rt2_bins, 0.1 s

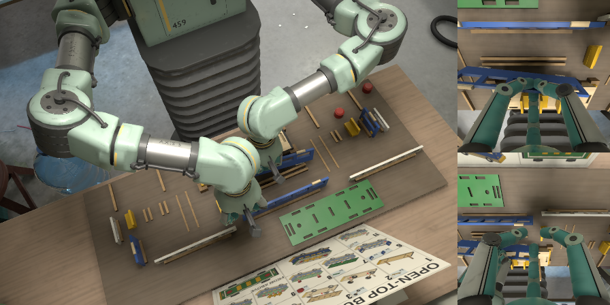R 546 -81 150, 0 0 -100, -50 -86 0, 26, tips 0 -21 146, 18 11 146, -18 11 147. L 452 16 97, 0 0 -100, 50 -87 0, 2, tips 0 7 146, 6 -3 146, -11 -7 147. Base. Camera 781 -131 914, -44 9 -89, 38 92 -9

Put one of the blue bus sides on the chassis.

0 128 128 128 128 128 128 209 128 128 128 128 128 128 128 128 128 128 128 132 128 128 128 255 128 128 128 128 128 128 128 128 128 128 128 128
